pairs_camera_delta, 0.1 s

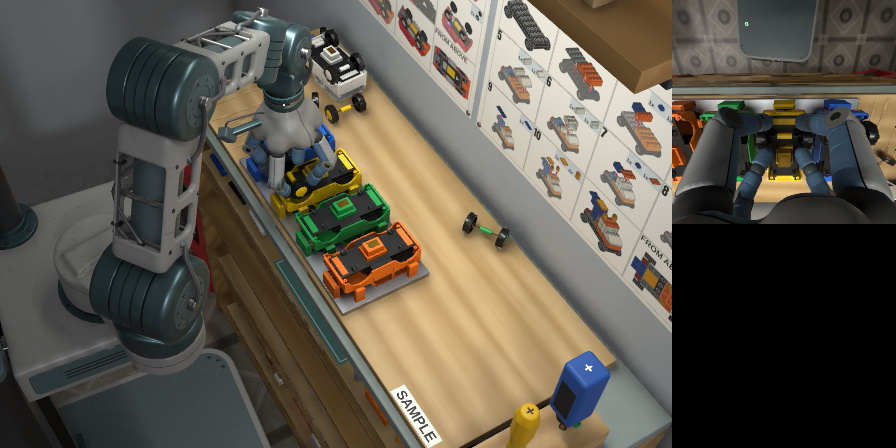R -73 -84 1389, 2 62 78, 28 -75 59, 49, tips 0 -33 157, 33 0 157, 0 35 157, -35 0 157. Base. Camera 1135, 0 -63 -78

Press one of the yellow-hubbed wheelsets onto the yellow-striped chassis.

position x=+0 y=+6 z=+7 rotation rx=+0.0 ry=+0.2 rz=+0.3 grip=-15 thumb thumb_x=+0 thumb_y=+4 thumb_z=-1 index index_x=-5 index_y=+0 index_z=-2 middle middle_x=-1 middle_y=-7 middle_z=-2 ring ring_x=+7 ring_y=+0 ring_z=-2 | base forward=+0 left=+0 turn_left=+0.0
